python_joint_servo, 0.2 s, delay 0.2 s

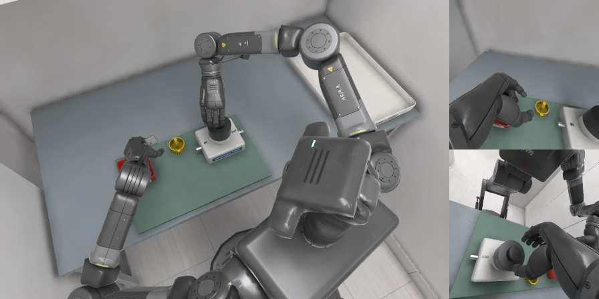R joints 114 20 -126 69 -24 88 66, 460 -111 1048, 0 -1 -100, -83 56 0, 54, tips 15 13 124, 21 81 125, 4 81 125, -12 82 122, -27 84 110. L joints 49 47 -43 123 45 -70 86, 489 116 1039, 15 -63 -76, -97 -23 0, 19, tips 15 -23 124, 16 -70 125, 6 -43 75, -10 -40 66, -22 -39 60. Torso joints 323. Base. Camera 3 218 1825, 38 -30 -88, -62 -79 0
right.servo_j([1.997, 0.352, -2.201, 1.200, -0.421, 1.544, 1.151])
right.gripper.move(0.054)
right.move_thumb(0.015, 0.013, 0.124)
right.move_index(0.021, 0.081, 0.125)
right.move_middle(0.004, 0.081, 0.125)
right.move_ring(-0.012, 0.082, 0.122)
right.move_little(-0.027, 0.084, 0.110)
left.servo_j([0.850, 0.821, -0.742, 2.139, 0.787, -1.217, 1.498])
left.gripper.move(0.019)
left.move_thumb(0.015, -0.023, 0.124)
left.move_index(0.016, -0.070, 0.125)
left.move_middle(0.006, -0.043, 0.075)
left.move_ring(-0.010, -0.040, 0.066)
left.move_little(-0.022, -0.039, 0.060)
torso.move(0.323)
base.move(0.000, 0.000, 0.000)

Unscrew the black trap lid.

right.servo_j([1.986, 0.395, -2.175, 1.252, -0.433, 1.467, 1.252])
right.gripper.move(0.053)
left.servo_j([0.850, 0.820, -0.743, 2.138, 0.787, -1.217, 1.498])
left.move_thumb(0.014, -0.023, 0.124)
left.move_index(0.015, -0.070, 0.125)
left.move_middle(0.006, -0.044, 0.075)
left.move_ring(-0.010, -0.041, 0.066)
left.move_little(-0.021, -0.039, 0.060)
